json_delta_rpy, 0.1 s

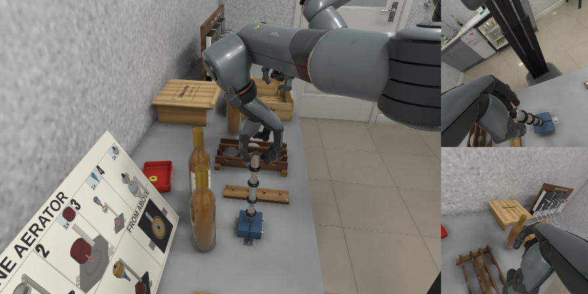R 412 -425 266, 23 12 -96, 44 -90 -1, 23, tips 17 19 108, 26 74 109, 6 44 75, -13 40 66. L 499 -115 232, 17 4 -98, 97 17 18, 33, tips 17 -22 124, 26 -72 125, 6 -71 125, -13 -40 64. Camera 586 443 616, -1 -84 -54, -100 1 1

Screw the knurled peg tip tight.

{"left": {"position": {"x": -0.9, "y": -0.6, "z": -0.3}, "rotation": {"roll": 0.3, "pitch": -0.1, "yaw": 11.5}, "grip": 0.34}}
